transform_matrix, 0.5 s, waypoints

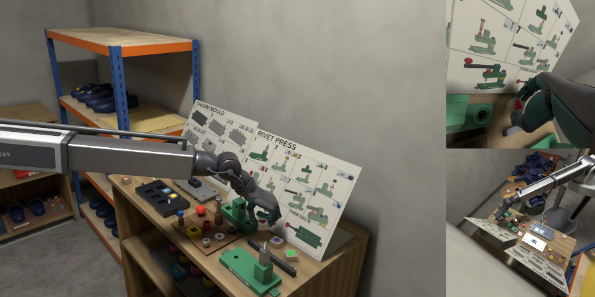R 834 -409 72, 0 0 -100, 85 -53 0, 27, tips 15 26 122, 24 68 123, 6 69 122, -8 30 72, -17 30 63. Base. Camera 249 -1068 704, 50 76 -40, 84 -55 1
matrix: 0.529 0.849 -0.001 0.834 0.849 -0.529 -0.004 -0.409 -0.004 0.001 -1.000 0.072; gripper: 0.027; thumb: 0.015 0.026 0.122; index: 0.024 0.068 0.123; middle: 0.006 0.069 0.122; ring: -0.008 0.030 0.072; little: -0.017 0.030 0.063
base: 0.000 0.000 0.000

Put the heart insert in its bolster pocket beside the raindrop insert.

matrix: 0.602 0.798 -0.004 0.820 0.798 -0.602 -0.002 -0.339 -0.004 -0.002 -1.000 0.152; gripper: 0.012; thumb: 0.017 0.044 0.116; index: 0.022 0.057 0.121; middle: 0.005 0.061 0.119; ring: -0.008 0.028 0.065; little: -0.015 0.030 0.059
